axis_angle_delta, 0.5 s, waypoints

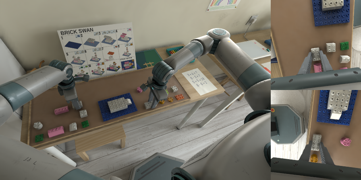R 457 -73 31, 0 0 -100, 99 -17 0, 30. L 639 293 31, 0 0 -100, -99 11 0, 31. Camera 167 268 713, 49 -36 -80, -50 -86 8

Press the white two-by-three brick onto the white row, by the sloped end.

right position: -0.3 -2.2 3.8; rotation: -0.10 0.99 0.06 0.4; gripper: 1.9
left position: -1.5 -2.9 3.8; rotation: -0.59 -0.68 0.44 0.1; gripper: 1.9
